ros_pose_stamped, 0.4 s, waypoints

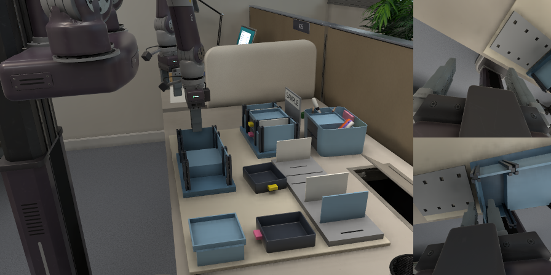R 299 109 117, 1 0 -100, 0 -100 0, 22. L 242 340 176, -1 -1 -100, 34 -94 1, 94. Base. Camera 194 -982 534, 11 92 -39, 99 -14 -5
right_pose: {position: {x: 0.2987, y: 0.1089, z: 0.1169}, orientation: {x: 1.000, y: 0.001, z: 0.003, w: 0.000}}
right_gripper: {position: 0.0219}
left_pose: {position: {x: 0.2417, y: 0.3402, z: 0.1759}, orientation: {x: 0.985, y: 0.174, z: -0.005, w: 0.004}}
left_gripper: {position: 0.0940}
base: {forward: 0.0000, left: 0.0000, turn_left: 0.000}

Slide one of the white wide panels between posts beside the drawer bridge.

right_pose: {position: {x: 0.3618, y: 0.0799, z: 0.1395}, orientation: {x: 1.000, y: 0.001, z: 0.002, w: 0.002}}
left_pose: {position: {x: 0.2413, y: 0.3400, z: 0.1761}, orientation: {x: 0.985, y: 0.174, z: -0.004, w: 0.004}}
base: {forward: 0.0000, left: 0.0001, turn_left: 0.000}
